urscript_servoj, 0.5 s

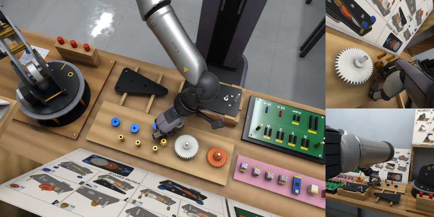R joints 86 17 67 72 -124 -77 114, 599 -80 8, 0 0 -100, 69 -73 0, 17, tips 14 18 91, 14 60 91, 5 36 62, -8 34 56. Torso joints 728. Base. Camera 809 -19 661, -39 -14 -91, -31 95 -2
servoj([1.4939, 0.3042, 1.1640, 1.2522, -2.1608, -1.3382, 1.9831])
rq_move(200)
set_thumb([0.014, 0.018, 0.091])
set_index([0.014, 0.060, 0.091])
set_middle([0.005, 0.036, 0.062])
set_ring([-0.008, 0.034, 0.056])
set_torso([0.728])
set_base([0.000, 0.000, 0.0000])

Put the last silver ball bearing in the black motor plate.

servoj([1.4924, 0.3035, 1.1639, 1.2502, -2.1598, -1.3372, 1.9819])
rq_move(230)
set_thumb([0.014, 0.023, 0.091])
set_index([0.015, 0.051, 0.092])
set_base([0.000, 0.000, -0.0003])
